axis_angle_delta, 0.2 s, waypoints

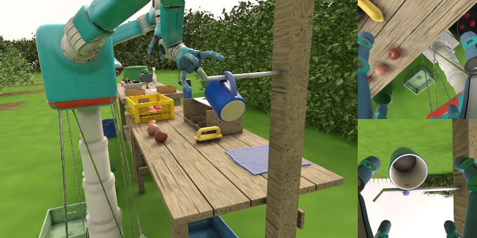R 370 -434 421, 23 -87 -43, 75 -12 65, 116, tips 0 -65 123, 65 0 124, 0 65 123, -64 0 123. L 354 -17 484, 0 0 -100, 0 -100 0, 126, tips 0 73 123, 73 0 123, 0 -73 123, -73 0 123. Camera 74 -1137 483, 27 93 -25, 95 -29 -5

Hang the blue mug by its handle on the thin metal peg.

done
